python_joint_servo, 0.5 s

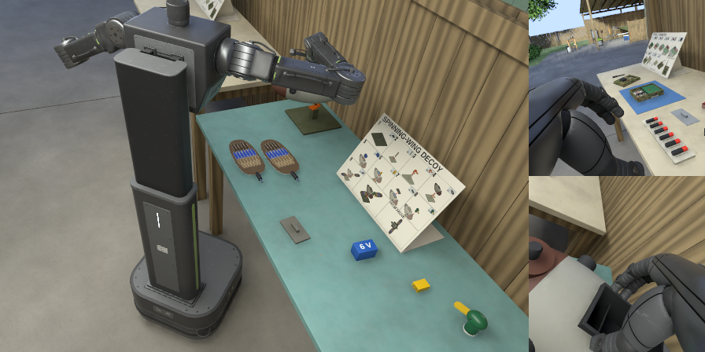R joints 57 77 -62 119 61 -58 35, 494 -303 1092, 1 0 -100, 98 21 1, 46, tips 13 10 105, 20 69 105, 5 69 105, -8 35 47, -18 35 43. L joints -4 60 2 113 19 -49 85, 545 428 1086, 57 -22 -79, -66 -69 -29, 50, tips 12 -7 104, 20 -70 105, 6 -70 105, -8 -34 55, -18 -33 50. Torso joints 853. Base. Camera -973 -638 1888, 71 23 -67, 37 -93 8
right.servo_j([0.994, 1.341, -1.078, 2.083, 1.067, -1.005, 0.607])
right.gripper.move(0.046)
right.move_thumb(0.013, 0.010, 0.105)
right.move_index(0.020, 0.069, 0.105)
right.move_middle(0.005, 0.069, 0.105)
right.move_ring(-0.008, 0.035, 0.047)
right.move_little(-0.018, 0.035, 0.043)
left.servo_j([-0.067, 1.054, 0.030, 1.964, 0.337, -0.852, 1.492])
left.gripper.move(0.050)
left.move_thumb(0.012, -0.007, 0.104)
left.move_index(0.020, -0.070, 0.105)
left.move_middle(0.006, -0.070, 0.105)
left.move_ring(-0.008, -0.034, 0.055)
left.move_little(-0.018, -0.033, 0.050)
torso.move(0.853)
base.move(0.000, 0.000, 0.000)

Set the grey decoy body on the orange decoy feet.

right.servo_j([1.168, 1.038, -1.002, 1.483, 1.480, -1.111, -0.217])
right.gripper.move(0.032)
right.move_thumb(0.015, 0.035, 0.099)
right.move_index(0.019, 0.056, 0.103)
right.move_middle(0.005, 0.057, 0.102)
left.servo_j([-0.074, 1.055, 0.035, 1.967, 0.338, -0.851, 1.493])
left.move_thumb(0.012, -0.008, 0.104)
left.move_index(0.019, -0.070, 0.105)
left.move_ring(-0.008, -0.034, 0.056)
